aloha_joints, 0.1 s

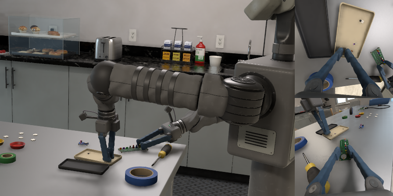R joints 51 54 -78 95 -35 19 -95, 596 -124 25, 47 82 -32, 87 -50 0, 24. L joints 96 22 -115 80 123 -72 86, 602 83 24, 3 -13 -99, 22 -97 14, 7. Camera -397 1285 615, 56 -80 -22, -81 -58 5
[1.670, 0.385, -2.007, 1.393, 2.150, -1.261, 1.504, 0.05, 0.885, 0.943, -1.364, 1.663, -0.614, 0.329, -1.655, 0.19]

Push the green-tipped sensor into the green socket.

[1.714, 0.342, -2.044, 1.358, 2.214, -1.319, 1.651, 0.07, 0.882, 0.939, -1.372, 1.654, -0.618, 0.328, -1.655, 0.19]
